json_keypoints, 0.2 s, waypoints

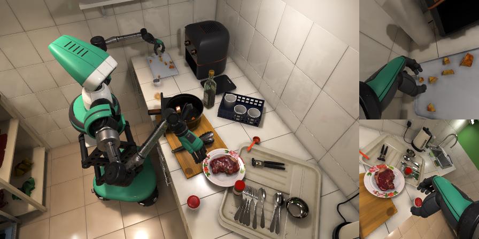R 391 -532 263, -1 0 -100, 55 -84 0, 54, tips 15 12 124, 21 81 126, 4 81 126, -12 82 122, -27 84 109. L 554 532 74, -1 0 -100, -94 -35 1, 38, tips 15 -20 124, 24 -73 125, 6 -74 125, -10 -40 66, -21 -39 59. Base. Camera 170 -998 1123, 20 60 -77, 93 -36 -4
{"right": {"points": [391.6, -532.2, 382.7, 370.5, -501.0, 262.9, 411.1, -563.0, 262.6], "thumb": [15.3, 12.1, 124.3], "index": [20.8, 81.3, 125.7], "middle": [4.0, 81.3, 125.6], "ring": [-12.5, 81.7, 122.0], "little": [-27.4, 84.2, 109.1]}, "left": {"points": [555.2, 532.4, 194.2, 526.4, 522.0, 74.5, 581.0, 542.4, 73.8], "thumb": [14.7, -20.2, 124.5], "index": [23.9, -73.4, 125.1], "middle": [6.2, -73.5, 125.4], "ring": [-9.7, -40.1, 66.0], "little": [-21.3, -38.9, 59.3]}, "base": [0.0, 0.0, 0.000]}

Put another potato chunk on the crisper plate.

{"right": {"points": [391.8, -532.2, 382.5, 370.7, -501.0, 262.7, 411.4, -563.1, 262.4], "thumb": [15.3, 12.2, 124.4], "index": [20.8, 81.2, 125.7], "ring": [-12.5, 81.8, 122.0], "little": [-27.3, 84.2, 109.1]}, "left": {"points": [557.4, 526.3, 182.3, 527.7, 515.6, 62.7, 584.0, 536.7, 62.0], "thumb": [14.7, -19.2, 124.5], "index": [23.9, -74.0, 125.1], "middle": [6.2, -74.0, 125.4], "ring": [-9.7, -40.1, 66.1], "little": [-21.2, -39.0, 59.2]}, "base": [0.0, 0.1, 0.000]}
